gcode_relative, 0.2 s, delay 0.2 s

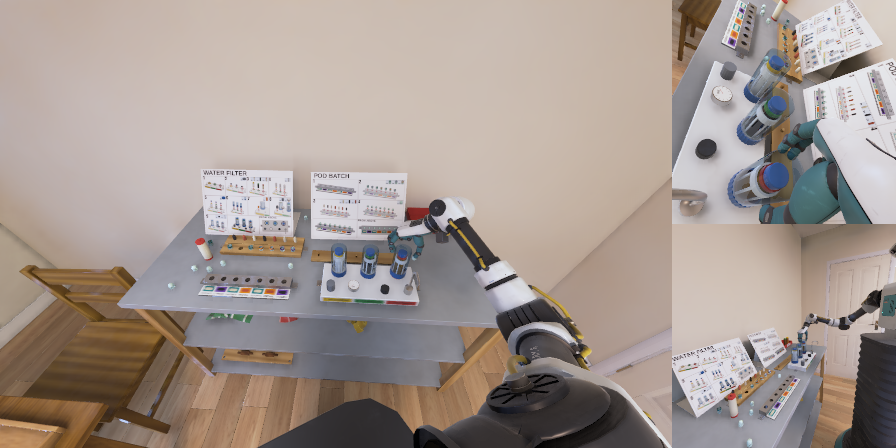R 469 -451 158, -1 -1 -100, 75 67 -1, 61, tips 15 8 124, 24 85 125, 7 85 125, -10 40 62, -22 40 57. Base. Head -22 40. Camera 69 -39 723, 71 -29 -64, -38 -93 0

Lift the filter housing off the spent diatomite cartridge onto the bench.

G91 G1 X-0.8 Y-0.3 Z0.2 A-0.2 B0.2 C-18.2 S60.4
M100 (ring) 0.0 -0.1 1.6
